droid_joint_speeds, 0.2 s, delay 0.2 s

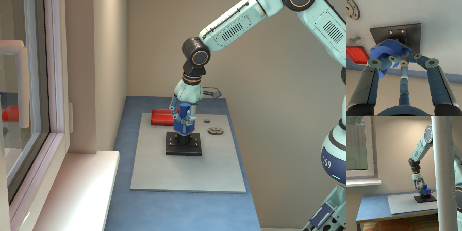R joints 12 30 90 -16 49 -35, 517 -180 125, 2 -26 -97, 83 54 -13, 18, tips 0 -18 146, 15 8 146, -14 8 146. Torso joints 241. Base. Camera 1174 1484 781, -33 -88 -34, -94 34 3

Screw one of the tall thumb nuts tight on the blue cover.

[0.08, 0.33, -0.62, 0.29, 0.72, 1.76, 0.98, 0.000, 0.005, -0.001, -0.006, 0.000, -0.003, 0.008, -0.003, -0.005, 0.000, 0.000, 0.000, 0.00]
